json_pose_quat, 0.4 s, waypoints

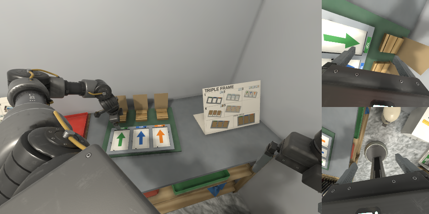R 380 -73 409, 0 0 -100, 0 -100 0, 110. L 379 651 107, 22 26 -94, 57 74 34, 110. Head 42 41. Camera 113 57 732, 56 50 -66, 67 -74 0
{"right": {"position": [0.380, -0.073, 0.409], "rotation": [0.000, 1.000, 0.000, 0.000], "gripper": 0.110}, "left": {"position": [0.379, 0.651, 0.107], "rotation": [0.066, 0.319, 0.932, 0.161], "gripper": 0.110}, "head": [0.732, 0.720]}

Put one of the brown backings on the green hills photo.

{"left": {"position": [0.394, 0.674, 0.125], "rotation": [0.008, 0.612, 0.745, 0.265]}}
